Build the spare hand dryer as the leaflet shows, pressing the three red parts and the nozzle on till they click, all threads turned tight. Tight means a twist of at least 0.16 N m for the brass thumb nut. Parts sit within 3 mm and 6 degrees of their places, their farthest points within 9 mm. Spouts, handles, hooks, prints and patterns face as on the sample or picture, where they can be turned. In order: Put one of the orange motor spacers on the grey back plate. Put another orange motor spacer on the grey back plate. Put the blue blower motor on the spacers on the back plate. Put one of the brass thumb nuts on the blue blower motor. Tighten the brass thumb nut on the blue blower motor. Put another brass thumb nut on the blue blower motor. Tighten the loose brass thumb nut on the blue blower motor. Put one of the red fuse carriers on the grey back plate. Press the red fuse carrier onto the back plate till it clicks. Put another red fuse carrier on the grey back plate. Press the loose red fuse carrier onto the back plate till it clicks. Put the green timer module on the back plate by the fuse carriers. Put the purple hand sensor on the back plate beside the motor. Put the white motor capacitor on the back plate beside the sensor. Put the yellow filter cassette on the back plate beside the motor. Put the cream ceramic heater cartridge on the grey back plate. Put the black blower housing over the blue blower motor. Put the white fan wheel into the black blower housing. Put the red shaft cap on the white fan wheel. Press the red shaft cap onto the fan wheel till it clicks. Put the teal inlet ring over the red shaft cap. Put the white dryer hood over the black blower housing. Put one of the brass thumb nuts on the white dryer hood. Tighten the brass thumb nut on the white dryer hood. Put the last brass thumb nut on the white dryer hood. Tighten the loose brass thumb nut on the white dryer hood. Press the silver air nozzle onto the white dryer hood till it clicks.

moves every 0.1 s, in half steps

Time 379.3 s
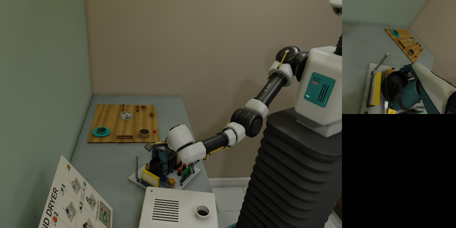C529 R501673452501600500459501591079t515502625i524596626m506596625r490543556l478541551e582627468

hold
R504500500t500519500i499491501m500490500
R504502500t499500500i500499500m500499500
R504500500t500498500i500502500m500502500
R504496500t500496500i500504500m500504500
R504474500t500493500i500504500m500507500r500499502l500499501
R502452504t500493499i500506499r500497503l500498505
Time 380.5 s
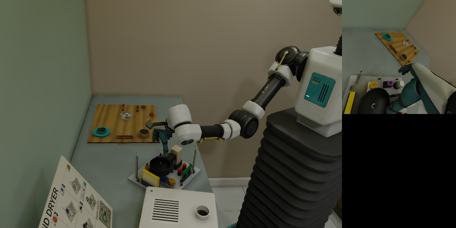C529 R500663472500600499460501592096t515491624i524602625m506603625r490540563l479539557e582634476

R498510621r500500502l500500502
R498508617502502500500r500500502
R498508613502504500500r500500502l500500502
R499506602r500500502
R500506592
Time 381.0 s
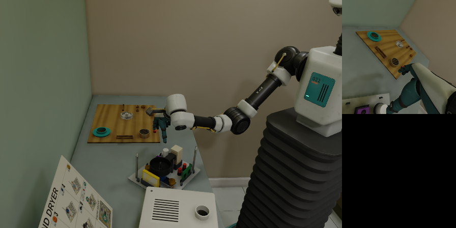C529 R499666500500600500462500593096t515491624i524602625m506603625r490540566l478539559e582643498

R500504574500502502500
R501502558
R503500534
R503498514
hold
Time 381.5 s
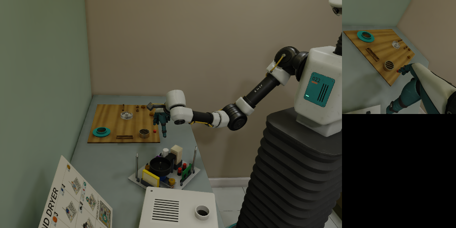C529 R499667510500600500463500593096t515491624i524602625m506603625r490540566l478539560e582645509

hold
hold
B500498501
B501491505
B502480510
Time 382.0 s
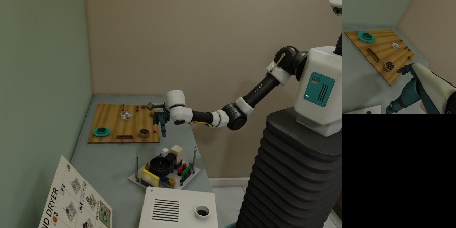C529 R498667510499600500462500592096t515491624i524602625m506603625r490540566l478539560e581645509

B503469516
B504461520
B505454523
B505450525
B505448526
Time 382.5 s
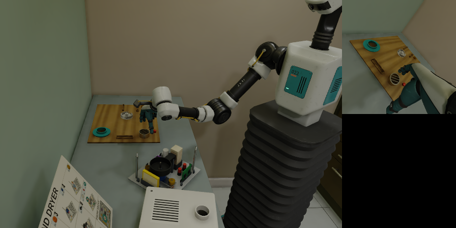C529 R481667516500600500455500589096t515491624i524602625m506603625r490540566l478539560e566645520

B505449526
B505453525
B505458523
B504465518
B502474513
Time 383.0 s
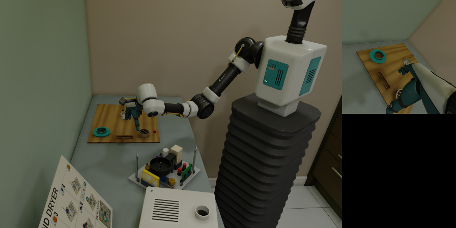C529 R465667520500600500448500585096t515491624i524602625m506603625r490540566l478539560e548645531

B501485508
hold
hold
hold
hold
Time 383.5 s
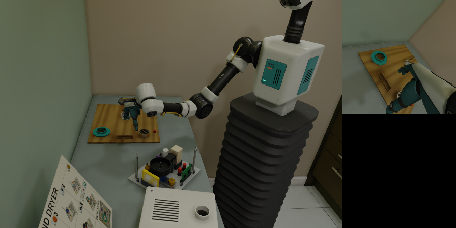C529 R465667519500600500447500585096t515491624i524602625m506603625r490540566l478539560e546645532

hold
hold
hold
hold
hold
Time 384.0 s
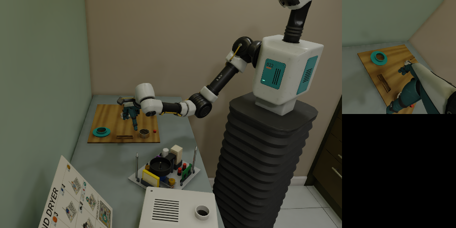C529 R464667520500600500447500585096t515491624i524602625m506603625r490540566l478539560e545645532

R498500524t500510500i500489500m500490500
R491504553t500513500i500487500m500488500
R484510583500502500500t500511500i500489500m500488500
R481512597t500511500i500489500m500488500
R478514606500502500500t500513500i500488500m500488500
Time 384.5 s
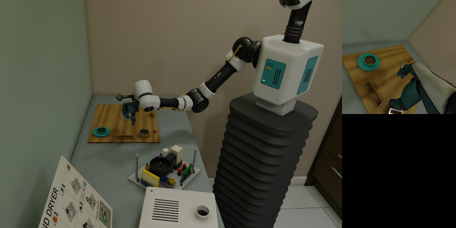C529 R460670536500600500448500585063t515507625i524585626m506586625r490540566l478539560e544645546

R478512608500502500500t500513500i500488500m500488500
R478512608500504500500t500511500i500488500m500488500
R480512607t500510500i500488500m500488500
R481512601t500509500i500488500m500488500
R484512591500502502500t500510500i500494500m500495500
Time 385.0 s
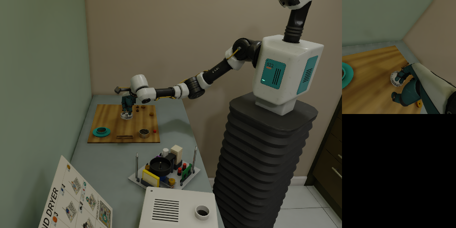C529 R454674562500600500450500586028t515524625i524566626m506568625r490540566l478539560e541638571

R485512577t500504500i500496500m500495500
R488512563502502500500t500504500m500497500
R492514543t500504499i500497499m500497499
R495518528t501514496i499493498m500493498r500501498l501500498
R499512514t500505498i499497499m500497499r500500499l501500500
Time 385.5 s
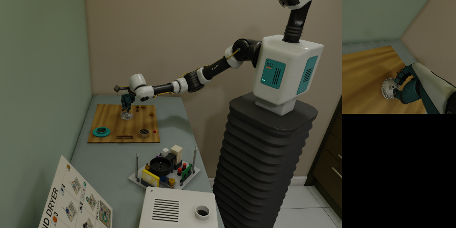C529 R452679575500600500451500587010t516536623i523560624m506561624r490540565l479539559e541634580

Rt501510497i499495499m500495498r500500498l501500498
Rt499493502i501504501m500503501r500500501l500500501
Ri501504501
Rm500504502
R502498498t500497501
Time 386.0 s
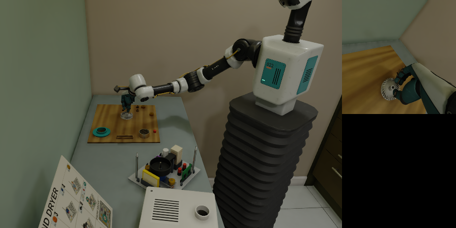C529 R451679576500600500451500587017t515531624i524563625m506563625r490540566l479539559e541634580

hold
R500498496
R500498496
hold
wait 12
R502494500
